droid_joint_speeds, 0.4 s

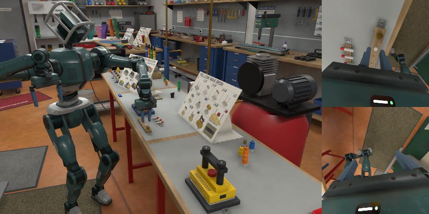R joints 109 75 -86 118 -74 108 -134, 358 -333 232, 0 0 -100, 0 -100 0, 110. L joints 91 9 -102 52 -82 82 12, 589 77 58, -1 1 -100, -50 -87 0, 26. Torso joints 393. Base. Camera 1484 -847 622, -61 71 -36, 76 65 -1

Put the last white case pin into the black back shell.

[0.00, 0.00, 0.00, 0.00, 0.00, 0.00, 0.00, 0.00, -0.06, 0.00, -0.02, 0.02, -0.03, -0.06, 0.02, 0.76, 0.000, 0.000, 0.000, 0.000]
